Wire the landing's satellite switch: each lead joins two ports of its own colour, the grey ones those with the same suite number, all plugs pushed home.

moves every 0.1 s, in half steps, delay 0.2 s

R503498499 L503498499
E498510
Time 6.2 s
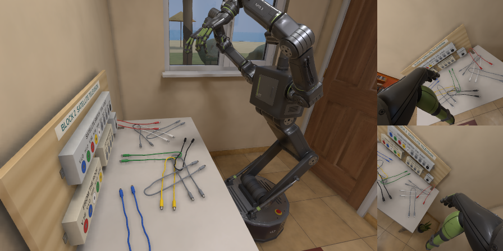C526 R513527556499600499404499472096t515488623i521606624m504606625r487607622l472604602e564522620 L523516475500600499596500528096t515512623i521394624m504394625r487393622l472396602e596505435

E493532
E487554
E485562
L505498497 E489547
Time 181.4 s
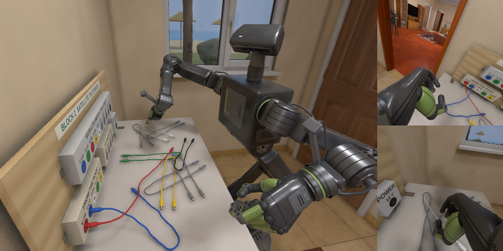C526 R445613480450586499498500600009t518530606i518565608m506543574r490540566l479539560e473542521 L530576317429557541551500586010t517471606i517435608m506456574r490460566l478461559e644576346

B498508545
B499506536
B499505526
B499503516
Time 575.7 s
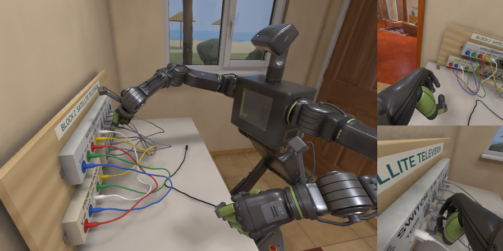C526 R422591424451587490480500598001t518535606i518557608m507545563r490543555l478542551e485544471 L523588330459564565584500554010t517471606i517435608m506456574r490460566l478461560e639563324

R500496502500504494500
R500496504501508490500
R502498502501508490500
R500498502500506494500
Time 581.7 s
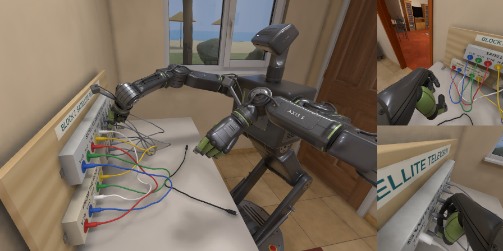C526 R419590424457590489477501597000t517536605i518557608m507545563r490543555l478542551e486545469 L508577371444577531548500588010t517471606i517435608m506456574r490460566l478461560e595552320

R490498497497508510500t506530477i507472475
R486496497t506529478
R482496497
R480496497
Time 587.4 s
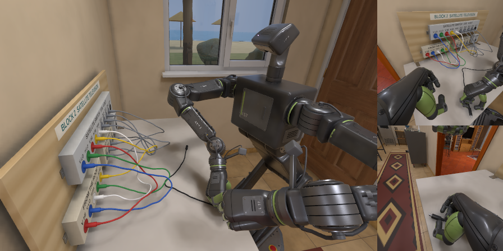C526 R539637364544586475451500413010t517529606i517565608m507544574r490541566l478539560e490566455 L528594334503582557600500495010t517471606i517435608m506456574r490460566l478461560e624563319

R500518502
R502510502
hold
Rt500500501
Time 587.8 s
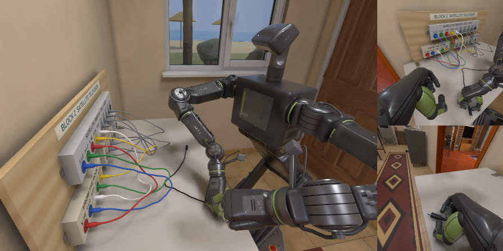C526 R538641363544586475450500413010t517529606i518565607m507544574r490541566l478539560e490569455 L528594334503582557600500495010t517471606i517435608m506456574r490460566l478461560e624563319

hold
Rt500504501i500496501
hold
R502504504t500504500i501496500
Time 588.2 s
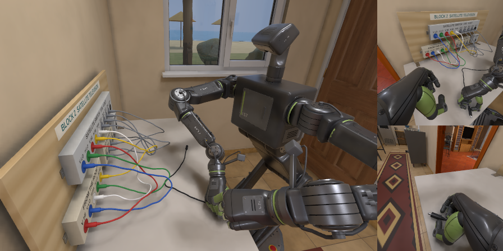C526 R538641363544586475450500413009t518530606i518564607m507544574r490541566l478539560e490569455 L528594334503582557600500495010t517471606i517435608m506456574r490460566l478461560e624563319

Rt500503500i501495500
hold
Ri500496500
Rt499501499i500497499
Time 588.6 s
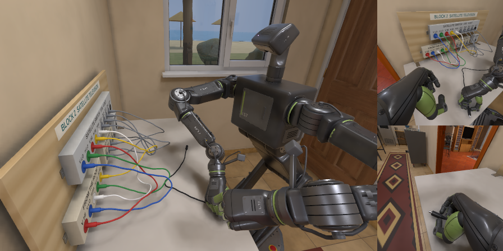C526 R538642363544586475450500413003t518534606i519560607m507544574r490541566l478539560e490569455 L528594334503582557600500495010t517471606i517435608m506456574r490460566l478461560e624563319

Rt500509495i501491495m500500497r500500498l501501498
Rt501516491i503485491r500500497
Rt502517491i504484491m500500497l501500497
Rm500500497r500500497l501500497
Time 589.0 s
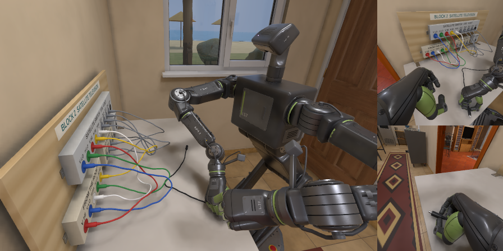C526 R538642363544586475450500413001t518535605i519557606m507544573r490541565l479539559e490569455 L528594334503582557600500495010t517471606i517435608m506456574r490460566l478461560e624563319

Rt502517491m500500497r500500497
Rm500500497l500500498
Rm500500497r500500497l500500498
hold
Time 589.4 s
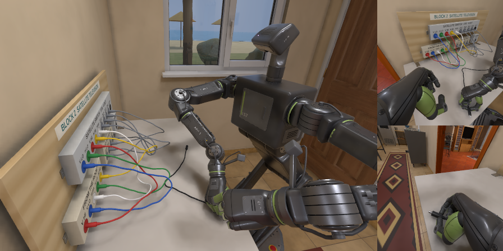C526 R538642363544586475450500413000t518535605i519557607m507544569r490540561l479540555e490569455 L528594334503582557600500495010t517471606i517435608m506456574r490460566l478461560e624563319

R500498504m500500497r500501497l500501498
R495476510500504500500e498472500
R489452519502508500500m500500497r500501498l500501498e489454513
R471450546504518498500t501512493i502488493r500501498e476464541
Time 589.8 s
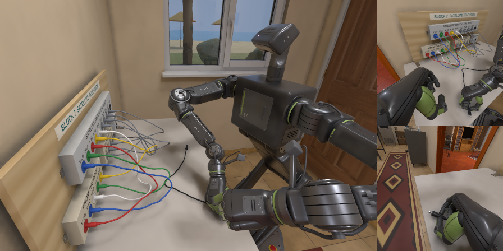C526 R537638364543587474449500414000t518536605i519557607m507544565r490541558l479540553e490567455 L528594334503582557600500495010t517471606i517435608m506456574r490460566l478461560e624564319

R456460574506528496500t501508496i502492496m500501497l500501498e468472568
R445464587506534494500e467476580
R443468589506536492500t502510495i497491495r499501499e475478579
R443468587506536494500t503512493i500489493e479472581
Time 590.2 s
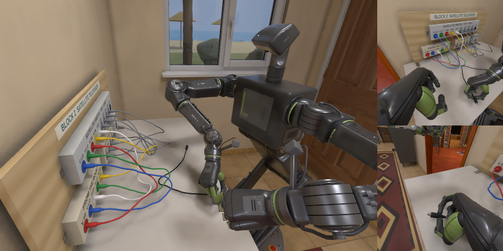C526 R529631377540586470434505425001t517535606i521557607m507545562r490542556l478541551e484561469 L528594334503582557600500495010t517471606i517435608m506456574r490460566l478461560e624563319

R445470589506536494500t502514492i501487492m500500501e485474583
R445468589504536492500t502515491i502486491r500501500e491476590
R443470589504536492500t503517490i501484490e497476592
R443468589506536492500e503476594
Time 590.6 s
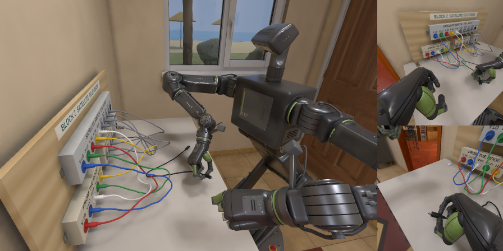C526 R514623398535585461415512449000t517535606i521557607m507545563r490543556l478542550e480555488 L528594334503582557600500495010t517471606i517435608m506456574r490460566l478461560e624564319

R443468589504536492500e511476595
R445470589504536492500i503485490e516480597
R447474591504536492500e522486601
R451478593502536492500e530494604
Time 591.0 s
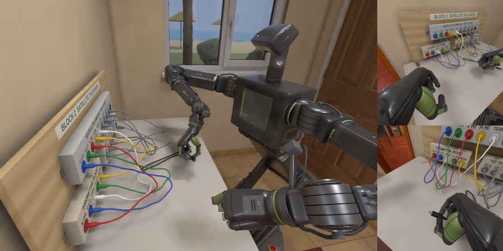C526 R503617415529585456406518472000t518535606i519556607m507545563r490543556l478542550e482551510 L528594334503582557600500495010t517471606i517435608m506456574r490460566l478461560e624564319

R454482598500538492500e540500604
R460490600501538490500e548508603
R466494602501536490500t502518490i503483490
R468498602500536492500
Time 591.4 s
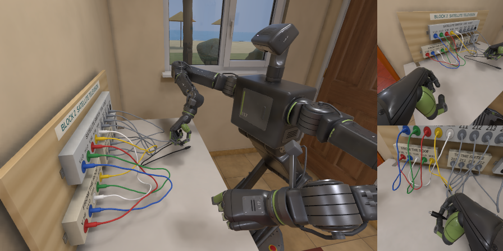C526 R492614436521583449403524499000t518535606i519557607m507545563r490543556l478542550e491551534 L528594334503582557600500495010t517471606i517435608m506456574r490460566l478461560e624564319

R466500602500536492500
R466500602501534490500
R470500602498534492500t502514492i503487492m500500499
R474500603498536494500t501510495i502491495r500500499l500501500
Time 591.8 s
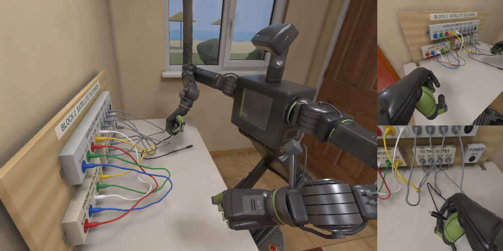C526 R484614459513582444408531525000t517535606i519556608m507545563r490543556l478542550e508559555 L528594334503582557600500495010t517471606i517435608m506456574r490460566l478461560e624564319

R476502603498538494500t501508496i502492496
R470502602496538492500e590546541
R460502598494538492500e575544526
R443502583494540492500
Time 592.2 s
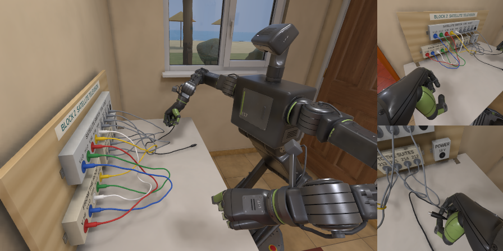C526 R477614482501580440421537549001t517535606i520557608m507545562r490543555l478542550e529569568 L528594334503582557600500495010t517471606i517435608m506456574r490460566l478461560e624564319

R426504568496542492500m500500501
R409506543494542494500t502510495i501491495
R401506520494540496500t502512494i501489494
R397506506494538496500t502513493i501488493
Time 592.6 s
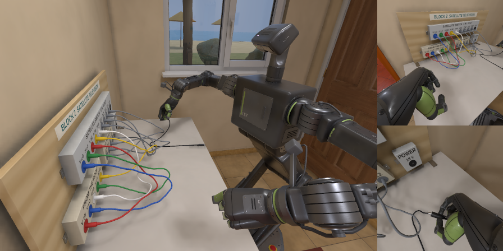C526 R461615497486577438442545568001t517535606i520556608m507545563r490543555l478542550e530570568 L528594334503582557600500495010t517471606i517435608m506456574r490460566l478461560e624564319

R396506496494536496500t502515492i500486491
R398506494494536498500t503517490i501485490
R400506496494534498500t503519489i503483489
R408510495494528498500e435468444
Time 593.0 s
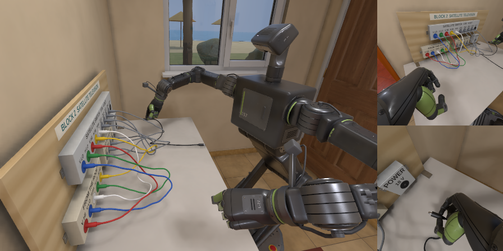C526 R437617497472575440465550579000t517535606i520556608m507545563r490543555l478542550e513561559 L528594334503582557600500495010t517471606i517435608m506456574r490460566l478461560e624564319

R420514493496522500500t503518489
R432520494498514502500
R444528493
R452528491500502502500
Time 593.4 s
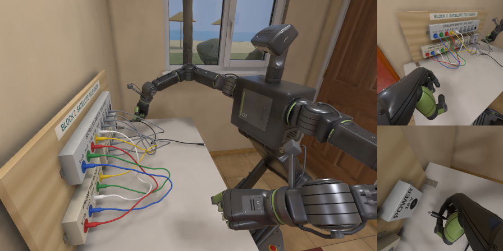C526 R418621495463573443479554582000t517535606i519556608m507545563r490543555l478542550e500556548 L528594334503582557600500495010t517471606i517435608m506456574r490460566l478461560e624564319

R462524492
R480514497
R494502500t503516490i503485490
Rt502512494i502489494m500500499
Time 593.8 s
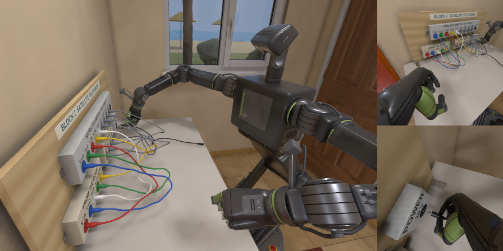C526 R410626494463573443479554582000t517535606i519556608m507545563r490543555l478542550e495557541 L528594334503582557600500495010t517471606i517435608m506456574r490460566l478461560e624564319

Rt502508496i501492496
hold
Ri499492495
hold
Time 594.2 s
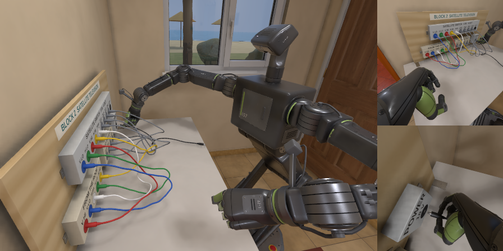C526 R410626494462573443479553582001t518535606i519557608m507545562r490543555l478542550e494557540 L528594334503582557600500495010t517471606i517435608m506456574r490460566l478461560e624564319

hold
R498494500502498498500
R494490498502496496500
R492492496
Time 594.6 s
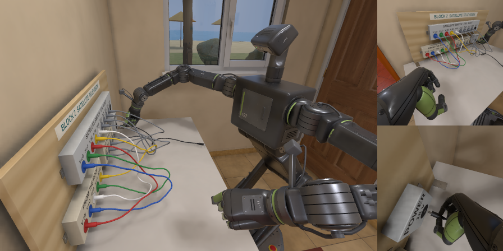C526 R409626494463574443479553582001t518535606i519557608m507545562r490543555l478542550e494557540 L528594334503582557600500495010t517471606i517435608m506456574r490460566l478461560e624564319

R492496498
R494498500
R494496500
R494494500
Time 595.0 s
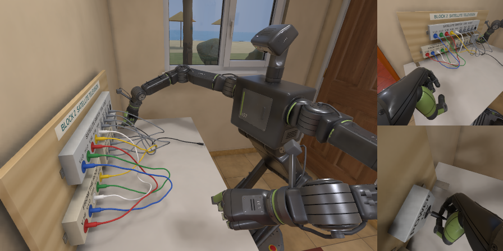C526 R407625493465574443479553582001t518535606i519557608m507545562r490543555l478542550e493557538 L528594334503582557600500495010t517471606i517435608m506456574r490460566l478461560e624564319

R496492500500498500500
Rt501511495i501490494m500500501
R496494498t502512494i502488493
Rt502514493i503487492
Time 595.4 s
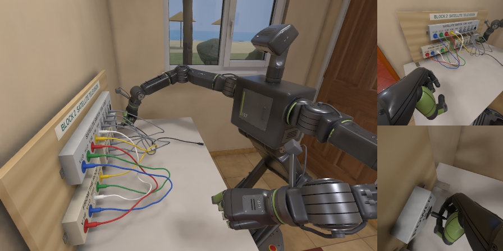C526 R407625493465574443478553582001t518535606i518557608m507545562r490543555l478542550e493557537 L528594334503582557600500495010t517471606i517435608m506456574r490460566l478461560e624564319

R498496498t503516492i503485491
Rt503517490i504484489
Rt503518490i504483489
R500496500500502502500t504523485i505478484r500500501l501499501
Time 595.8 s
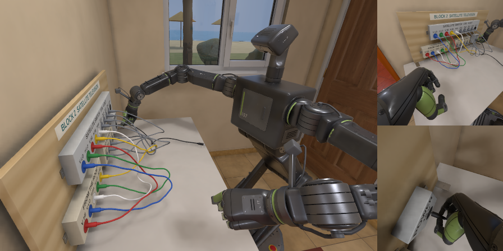C526 R406625493465574443479553582000t518536606i518557608m507545563r490543555l478542550e492557537 L528594334503582557600500495010t517471606i517435608m506456574r490460566l478461560e624564319

R498494498500510502500t505529477i507473476
R496494498500516504500t505530476i507472475
R492492496500512504500
R488492495
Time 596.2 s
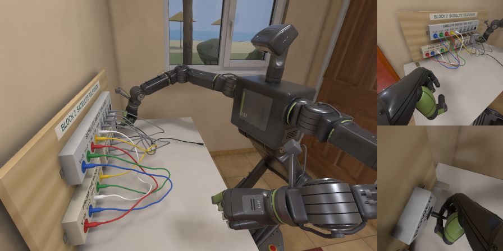C526 R406625492460574446484553583000t517537606i518558608m507545563r490543556l478541551e492557536 L528594334503582557600500495010t517471606i517435608m506456574r490460566l478461560e624564319

R486492495498502502500i508470474r500500499
R486492495
R486492495
hold
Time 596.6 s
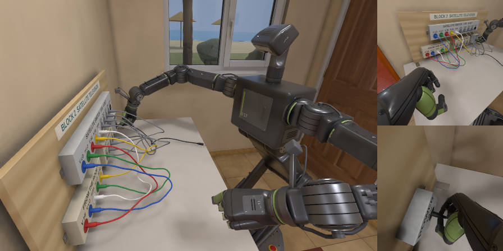C526 R405624492459574446485553583000t516538606i518559608m507545563r490543556l478541551e491557535 L528594334503582557600500495010t517471606i517435608m506456574r490460566l478461560e624564319

R488492497
hold
hold
R494496500t505519487i505477485
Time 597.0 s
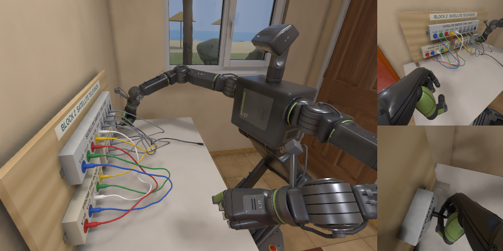C526 R405624492459574446486553584000t516538605i518559608m507545563r490543556l478541551e491557534 L528594334503582557600500495010t517471606i517435608m506456574r490460566l478461560e624564319

R500500504498500500500t501505497i501493497
Rt500499500i500501500
R502496502500500500500t500497499i500504500
R514478503t500494500i499507500m500500501r500500501l500500501e507484510
R530460506t501492501i499507499m500499505r500498504l500500503
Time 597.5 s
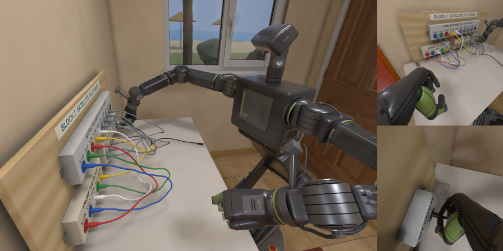C526 R404624492459573446486554583001t516536606i518559608m507545563r490543556l478541551e491557535 L528594334503582557600500495010t517471606i517435608m506456574r490460566l478461560e624564319

R551454511t501495501i499504499m500498507r500499503l500499503
R571460514500498500500i500501500m500498508r500498506l501498506
R583464517502488500500t501500500i500499500m499500506l500499503
R587472515504476500500i500498500m499501504r500500504l500500503
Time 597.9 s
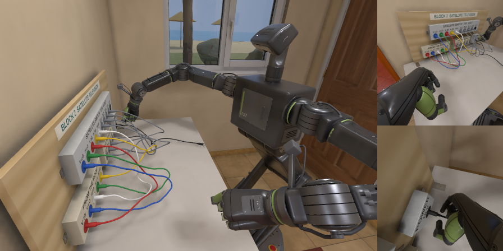C526 R412617494459573446486553583011t517529606i517566608m507543568r490542559l478541554e498554545 L528594334503582557600500495010t517471606i517435608m506456574r490460566l478461560e624563319

R585482513508462502500r500500502l500500502
R582488509510450505500i500499500r500500502
R578492508510446505500m500500501r500500502
R576496508508444504500r500500502l501500501
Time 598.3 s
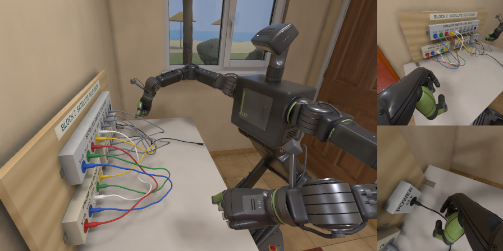C526 R432612497470576442467549581010t517529606i517565608m506544573r490541564l478540558e512559558 L528594334503582557600500495010t517471606i517435608m506456574r490460566l478461560e624564319

R574496504508444506500
R572496502508446506500
R570498498506446508500l500499501e557540521
R568502496506446508500e557542519
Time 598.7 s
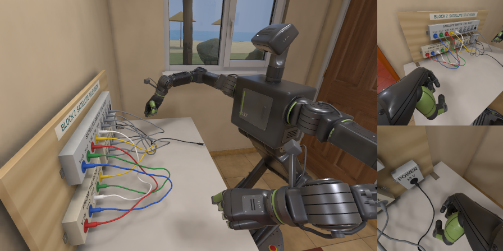C526 R449611498492579439434541563010t517529606i517565608m506543574r490541566l479540559e526567567 L528594334503582557600500495010t517471606i517435608m506456574r490460566l478461560e624564319

R569504492503446510500
R569506488503444510500
R567506484501444510500
R565508480501446510500e542524506
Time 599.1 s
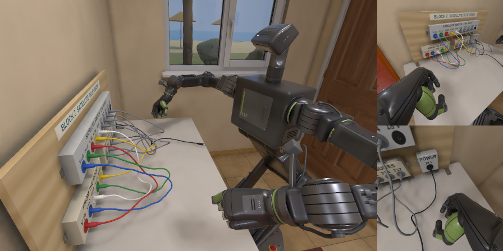C526 R465612497510582443411533532010t517529606i517565608m506543574r490541566l479539560e538575570 L528594334503582557600500495010t517471606i517435608m506456574r490460566l478461560e624564319

R566512476501446510500
R564512474499446512500
R564512474497446512500
R564512472495446510500e524514501
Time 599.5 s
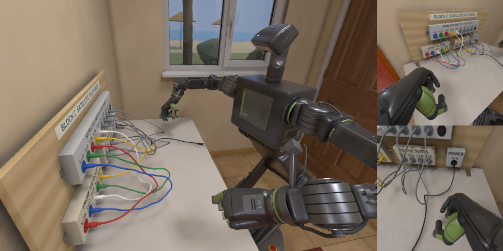C526 R480615492525584452403525493010t517529606i517565608m506543574r490541566l479539560e547579571 L528594334503582557600500495010t517471606i517435608m506456574r490460566l478461560e624564319

R564512472495444510500e516516499
R564514474493444510500e512510499 L500500500
R564518474493446510500e508504500
R562522475491446510500e504504500
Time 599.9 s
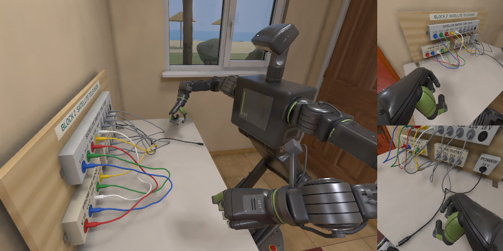C526 R495618487536586463413516453010t517529606i517565608m506543574r490541566l479539560e551581571 L528594334503582557600500495010t517471606i517435608m506456574r490460566l478461560e624564319

R557526479492446508500
R555530483492446508500e482478503
R553532487490448505500e472462504
R551534489490452503500e462458502
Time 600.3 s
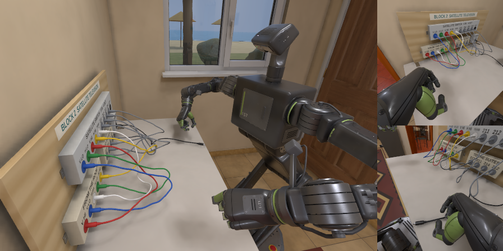C526 R508623482543586475439508422010t517529606i517565608m506543574r490541566l479539560e549580572 L528594334503582557600500495010t517471606i517435608m506456574r490460566l478461560e624564319

R541530490492460504500e458466498
R530522494494470504500e462474494
R516512499496484502500
R504502500
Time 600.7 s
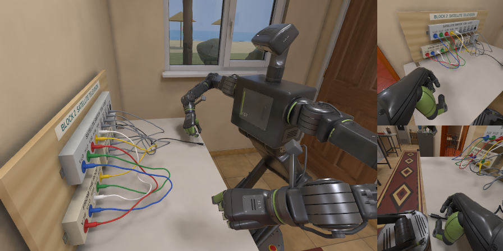C526 R519630480548586485468501405010t517529606i517565608m506543574r490541566l479539560e541572571 L528594334503582557600500495010t517471606i517435608m506456574r490460566l478461560e624564319

hold
hold
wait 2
R500500500
R500500498
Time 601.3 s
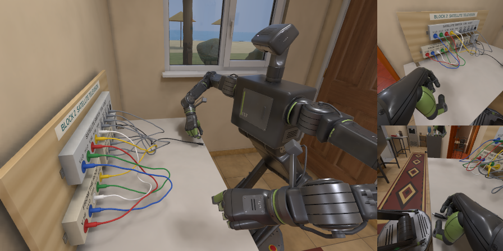C526 R520631480548587486472499404010t517529606i517565608m506543574r490541566l479539560e540572571 L528594334503582557600500495010t517471606i517435608m506456574r490460566l478461560e624564319

hold
hold
hold
R496510492
R493522484500502500500e455478487
